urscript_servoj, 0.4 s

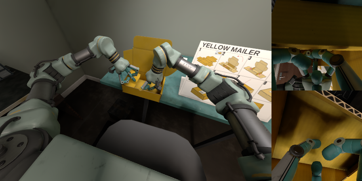R joints 80 7 -72 88 -142 121 133, 494 58 16, 2 15 -99, 11 98 15, 10, tips 0 1 146, 16 9 108, -17 9 108. L joints 75 52 -63 104 -99 90 56, 489 158 69, 2 -62 -78, 85 43 -32, 10, tips 0 -1 146, 17 -10 108, -16 -9 109. Torso joints 249. Base. Head 17 49. Camera 98 25 442, 63 19 -75, 30 -96 0
servoj([1.3927, 0.1295, -1.2533, 1.5442, -2.4718, 2.1049, 2.3259]) # right
rq_move(237) # right
set_thumb([0.000, 0.001, 0.146]) # right
set_index([0.016, 0.009, 0.108]) # right
set_middle([-0.017, 0.009, 0.108]) # right
servoj([1.3020, 0.8999, -1.1059, 1.8124, -1.7296, 1.5717, 0.9694]) # left
rq_move(237) # left
set_thumb([0.000, -0.001, 0.146]) # left
set_index([0.017, -0.010, 0.108]) # left
set_middle([-0.016, -0.009, 0.109]) # left
set_torso([0.249])
set_base([0.000, 0.000, 0.0000])
set_head([0.2996, 0.8511])

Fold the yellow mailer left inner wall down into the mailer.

servoj([1.3813, 0.1273, -1.2669, 1.5337, -2.4761, 2.1013, 2.3213]) # right
rq_move(210) # right
set_thumb([0.000, -0.023, 0.156]) # right
set_middle([-0.016, 0.010, 0.108]) # right
servoj([1.2980, 0.9094, -1.0977, 1.8085, -1.7169, 1.5726, 0.9611]) # left
rq_move(236) # left
set_thumb([0.000, 0.002, 0.148]) # left
set_index([0.016, -0.010, 0.108]) # left
